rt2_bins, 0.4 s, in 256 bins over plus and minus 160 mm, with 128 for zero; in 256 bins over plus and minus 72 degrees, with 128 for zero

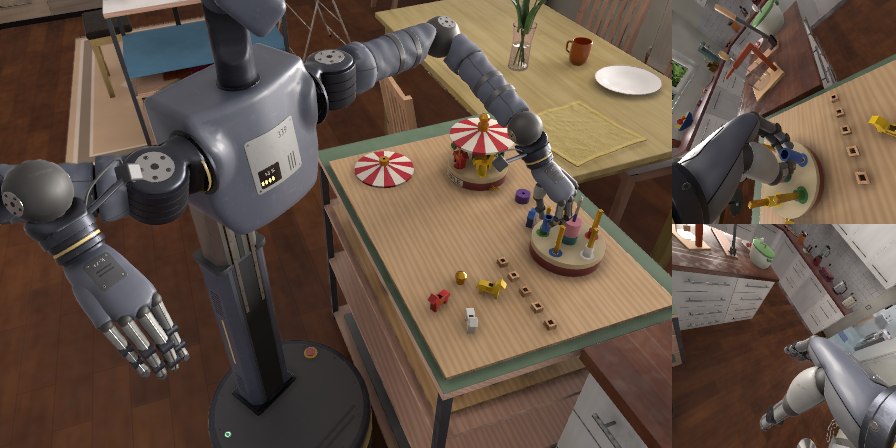R 304 -408 1329, 0 0 -100, 100 0 0, 96, tips 15 -12 123, 21 106 124, 4 106 125, -13 107 122, -28 104 102. L 517 449 1034, 2 11 -99, -98 20 0, 13, tips 15 -31 124, 24 -59 125, 6 -59 125, -10 -41 58, -21 -40 52. Base. Camera 796 -569 1903, -51 54 -67, 76 65 -5

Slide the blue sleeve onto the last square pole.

0 128 128 128 128 128 128 0 128 128 128 128 128 128 128 128 128 128 128 128 128 128 128 149 149 133 128 128 128 254 128 128 128 128 128 128 128 127 129 128 128 128 128 127 127 128 128 128
